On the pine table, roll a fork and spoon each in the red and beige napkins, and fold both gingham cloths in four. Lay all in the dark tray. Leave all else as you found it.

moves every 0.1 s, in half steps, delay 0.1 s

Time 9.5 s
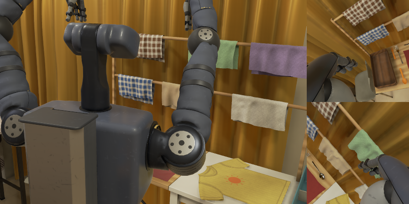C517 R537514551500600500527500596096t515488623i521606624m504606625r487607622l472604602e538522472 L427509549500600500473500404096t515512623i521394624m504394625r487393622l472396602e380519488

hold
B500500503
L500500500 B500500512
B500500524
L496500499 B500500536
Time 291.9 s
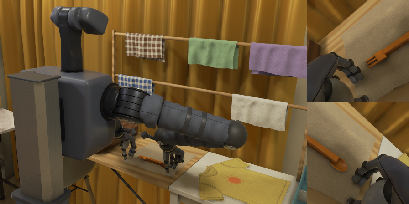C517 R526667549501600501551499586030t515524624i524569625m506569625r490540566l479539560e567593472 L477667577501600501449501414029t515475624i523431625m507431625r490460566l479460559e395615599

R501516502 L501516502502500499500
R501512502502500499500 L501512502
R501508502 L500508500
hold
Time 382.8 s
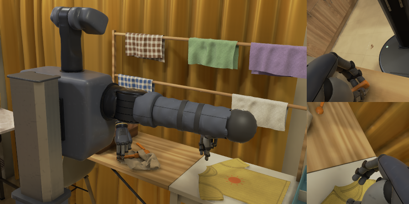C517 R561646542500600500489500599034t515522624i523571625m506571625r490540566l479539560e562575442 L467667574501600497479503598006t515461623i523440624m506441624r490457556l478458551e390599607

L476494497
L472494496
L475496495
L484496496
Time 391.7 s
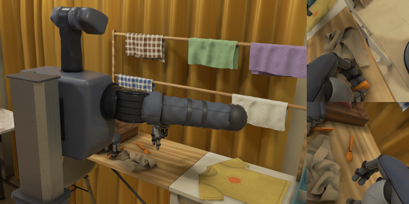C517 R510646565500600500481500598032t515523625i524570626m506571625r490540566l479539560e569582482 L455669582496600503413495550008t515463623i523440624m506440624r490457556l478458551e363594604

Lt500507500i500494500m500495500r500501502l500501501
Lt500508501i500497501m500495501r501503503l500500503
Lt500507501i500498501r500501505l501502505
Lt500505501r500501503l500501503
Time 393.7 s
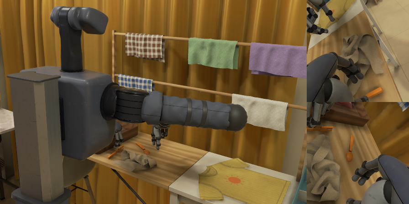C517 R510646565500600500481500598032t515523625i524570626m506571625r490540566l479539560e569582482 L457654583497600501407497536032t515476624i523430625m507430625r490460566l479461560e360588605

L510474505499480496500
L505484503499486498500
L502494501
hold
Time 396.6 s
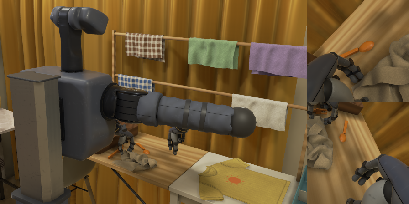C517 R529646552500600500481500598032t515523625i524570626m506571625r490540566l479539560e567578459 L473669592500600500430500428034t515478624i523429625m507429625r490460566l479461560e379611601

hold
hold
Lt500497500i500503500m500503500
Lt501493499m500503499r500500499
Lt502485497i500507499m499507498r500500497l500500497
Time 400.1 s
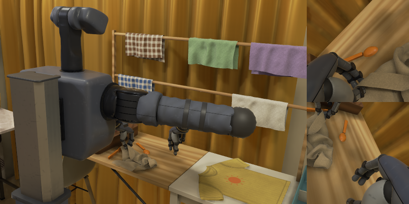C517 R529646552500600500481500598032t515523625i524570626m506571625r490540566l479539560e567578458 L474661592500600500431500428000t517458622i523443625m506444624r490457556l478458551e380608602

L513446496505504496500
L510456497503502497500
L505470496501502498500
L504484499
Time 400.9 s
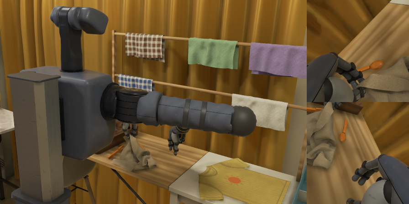C517 R529646552500600500481500598032t515523625i524570626m506571625r490540566l479539560e567577458 L477648591503600503429505430000t517458622i523443625m506444624r490457556l478458551e383603605

hold
R500498500502498501500t500497500i500504500m500503500 L503488497501502498500
R500498500504496501500t500496500m500504500 L507470494503504497500
R502496499507494502500 L514450490507506494500
R502494501511492503500 L519432486508506493500
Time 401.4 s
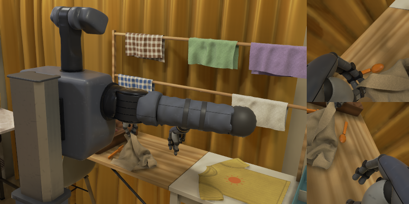C517 R529645552499600502479498598038t515521625i524573626m506574625r490540566l479539560e567577457 L478643590505600505427507432000t517458622i523443625m506444624r490457556l478458551e383602605

R502494501513492502500 L522420483508508491500e525462513
R502494499514490504500 L522416483508510491500
R502494499514490504500 L520418483508508491500
R504494501512492505500 L517426487506506492500
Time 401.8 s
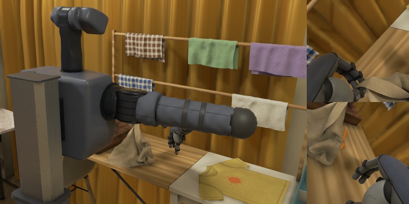C517 R529644553496599512472488595040t515519625i524574626m506574625r490540566l479539560e566577453 L483626587512599511424516437000t517458622i523443625m506444624r490457556l478458551e388595608

R502496501507494502500 L510456493505504494500
R500498500e496506493 L503486497501502498500
Re496512493
hold
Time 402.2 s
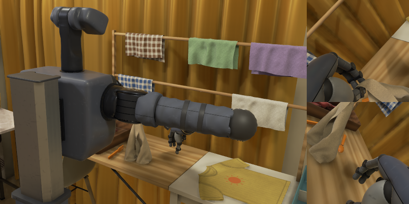C517 R530643553495599516469483594040t515519625i524574626m506574625r490540566l479539560e565577451 L485618585516598513423521440000t517458622i523443625m506444624r490457556l478458551e391591608

Re496508495
hold
Re496510495
hold
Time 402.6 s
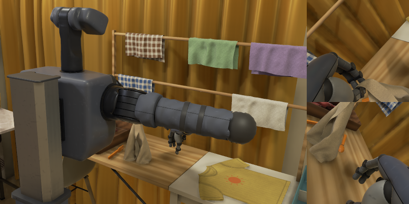C517 R530643553495599516469483594040t515519625i524574626m506574625r490540566l479539560e565579450 L485618585516598513423521440000t517458622i523443625m506444624r490457556l478458551e391591608

Re496512495
hold
Re496514495
hold
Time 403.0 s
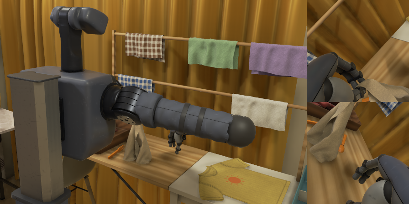C517 R530643553495599516469483594040t515519625i524574626m506575625r490540566l479539560e565581449 L485618586516598513423520439000t517458622i523443625m506444624r490457556l478458551e391591608

Re496516495
hold
Re496518493
Re494524493
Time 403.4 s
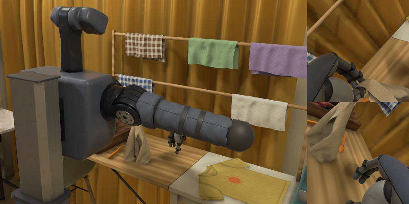C517 R530643553495599516469483594040t515519625i524574626m506575625r490540566l479539560e564584448 L485618586516598513423520439000t517458622i523443625m506444624r490457556l478458551e391591608

Re493526492
Re492528494
Re490532495 L500500500
Re488538493
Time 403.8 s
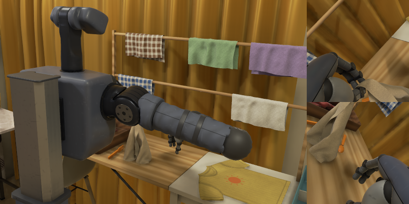C517 R530643553494599516469483594040t515519625i524574626m506575625r490540566l479539560e562590447 L485618586516598513423521439000t517458622i523443625m506444624r490457556l478458551e391591608

Re484546490
R500498500504498501500t500497500i500503500m500502500e485536492 L503486497501502498500
R500496500507494504500 L508460493505504494500
R502496499509492503500m500502500 L512444492506504492500e516470504
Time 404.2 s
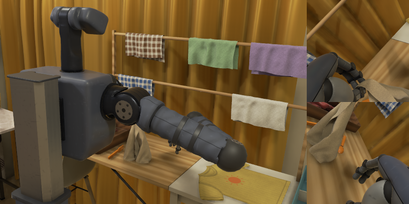C517 R529643553493598518468481593042t515518625i524575626m506575625r490540566l479539560e559598445 L486616585518598513423522440000t517458622i523443625m506444624r490457556l478458551e391591609

R504496501514492504500 L514442492508504491500e512468507
R502494501514490504500 L512444492507504489500e513472502
R502494499512490505500 L512446492507504489500
R502494501512492507500 L511446495505504490500
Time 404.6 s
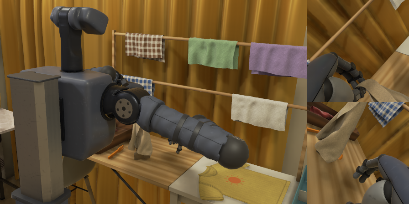C517 R530642553489596527462471588045t515517625i524577626m506577625r490540566l479539560e559595443 L489603584525595518423531444000t517458622i523443625m506444624r490457556l478458551e395585609

R502496501512492507500 L510448497506504492500
R502494501514492506500 L508446498506506492500
R504494501515490508500 L506442498505506490500
R504494501515490508500 L504440501507506489500
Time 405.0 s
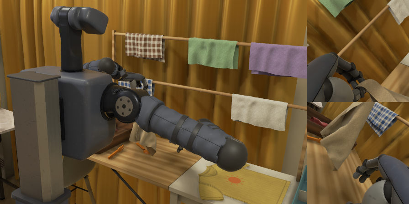C517 R530640554482592535459460582045t515517625i524577626m506577625r490540566l479539560e558595440 L491591583532592521423538449000t517458622i523443625m506444624r490457556l478458551e396580610

R505492503517492507500 L505442503507506489500e494472502
R502492501515492508500 L502450501504504493500
R502494501511494507500 L502462501503502495500
R502498501506496505500 L502478501503502495500
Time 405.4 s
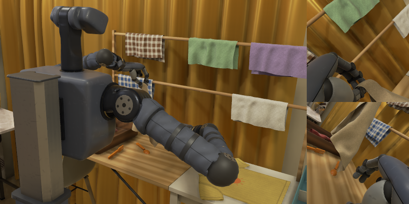C517 R531638555474586544456449574045t515517625i524577626m506577625r490540566l479539560e552606438 L492579583539589524424545453000t517458622i523443625m506444624r490457556l478458551e396574610

hold
L498498501
hold
hold
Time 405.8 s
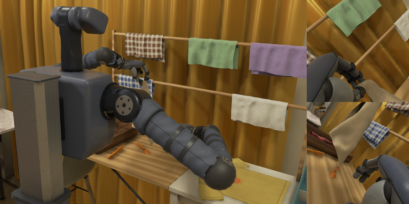C517 R531638555472585545456447572045t515517625i524577626m506577625r490540566l479539560e551609439 L493577583541588524425547454000t517458622i523443625m506444624r490457556l478458551e396573610

hold
hold
hold
hold
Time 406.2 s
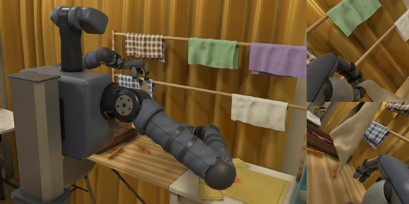C517 R531638555472585545456447572045t515517625i524577626m506577625r490540566l479539560e551609439 L493577583541588524425547454000t517458622i523443625m506444624r490457556l478458551e396573610

hold
hold
hold
hold
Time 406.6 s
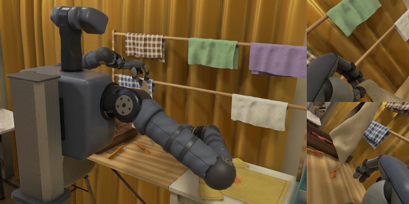C517 R531638555472585545456447572045t515517625i524577626m506577625r490540566l479539560e551609439 L493577583540588524425547454000t517458622i523443625m506444624r490457556l478458551e396573610

hold
hold
hold
hold
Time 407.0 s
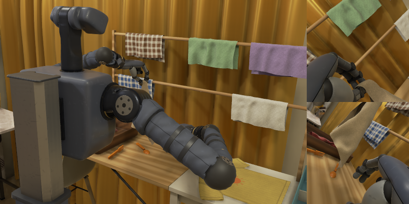C517 R531638555472585545456447572045t515517625i524577626m506577625r490540566l479539560e551609439 L493577583540588524425547454000t517458622i523443625m506444624r490457556l478458551e396573610

hold
hold
hold
hold
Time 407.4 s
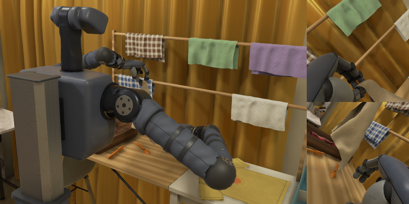C517 R531638555472585545456447572045t515517625i524577626m506577625r490540566l479539560e551609439 L493577583540588524425547454000t517458622i523443625m506444624r490457556l478458551e396573610

hold
hold
hold
hold
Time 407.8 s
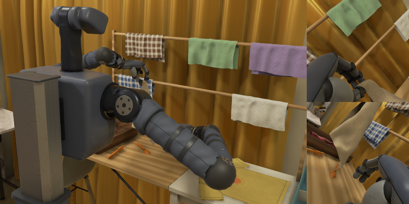C517 R531638555472585545456447572045t515517625i524577626m506577625r490540566l479539560e551609439 L493577583540588524425547454000t517458622i523443625m506444624r490457556l478458551e396573610

hold
hold
hold
hold
hold
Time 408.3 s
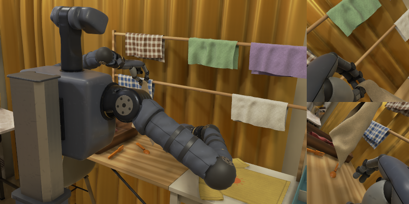C517 R531638555472585545456447572045t515517625i524577626m506577625r490540566l479539560e551609439 L493577583540588524425547454000t517458622i523443625m506444624r490457556l478458551e396573610

hold
hold
hold
hold
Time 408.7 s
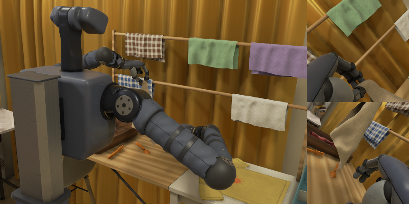C517 R531638555472585545456447572045t515517625i524577626m506577625r490540566l479539560e551609439 L493577583540588524425547454000t517458622i523443625m506444624r490457556l478458551e396573610

hold
hold
hold
hold
